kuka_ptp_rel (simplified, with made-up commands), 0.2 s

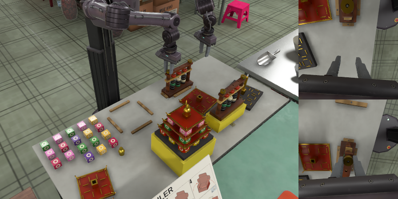R joints 106 32 -114 107 -71 9 81, 453 -124 987, 0 0 -100, -99 13 0, 23. L joints 113 19 -131 85 -59 24 -142, 551 135 988, 0 0 -100, -90 44 0, 38. Torso joints 793. Base. Camera 933 -1152 1812, -37 64 -67, 86 50 0

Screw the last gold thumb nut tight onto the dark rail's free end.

R: PTP_REL {A1 -0.80, A2 0.28, A3 0.85, A4 -0.13, A5 -0.61, A6 -0.50, A7 22.57}
R: GRIP(0.4)
L: PTP_REL {A1 -0.09, A2 -0.03, A3 -0.02, A4 -0.04, A5 0.05, A6 -0.06, A7 0.01}
